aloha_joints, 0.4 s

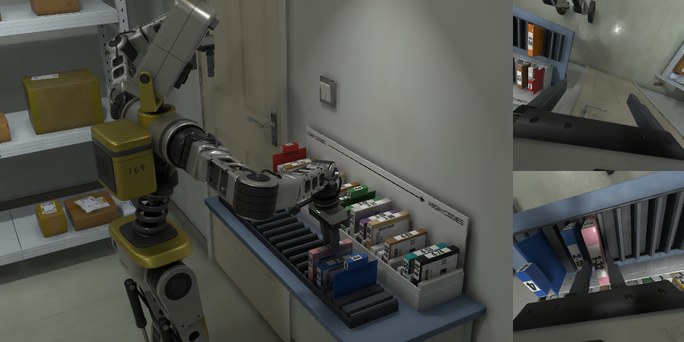R joints 69 102 -81 127 82 -72 34, 303 -415 112, 14 -2 -99, 12 99 0, 29. L joints 143 63 -112 93 115 -114 31, 380 360 396, 0 0 -100, 0 100 0, 110. Torso joints 486. Base. Camera -590 -1447 941, 50 76 -41, 83 -56 -3
[2.499, 1.092, -1.961, 1.619, 2.012, -1.993, 0.540, 1.00, 1.206, 1.779, -1.411, 2.220, 1.431, -1.250, 0.596, 0.26, 0.486, 0.000, 0.000, 0.000]

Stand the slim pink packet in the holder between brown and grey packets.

[2.499, 1.093, -1.961, 1.619, 2.012, -1.993, 0.540, 1.00, 1.155, 1.756, -1.464, 2.202, 1.365, -1.164, 0.618, 0.26, 0.486, 0.000, 0.000, 0.000]
